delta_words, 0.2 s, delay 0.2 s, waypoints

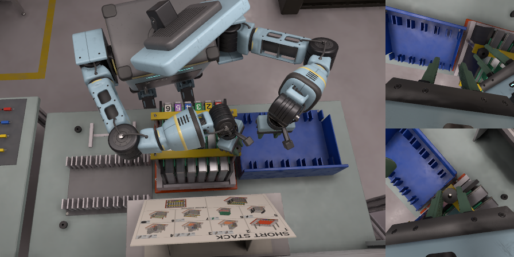R 175 1075 346, 36 91 -18, -45 0 -89, 29. L 269 997 372, 0 100 0, -100 0 -5, 44. Base. Camera 2119, 1 93 37, 100 -1 0

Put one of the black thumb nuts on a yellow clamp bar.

R left 2 down 4 away 1 tipaway 0 close 29 L right 0 tipaway 0 B500501500
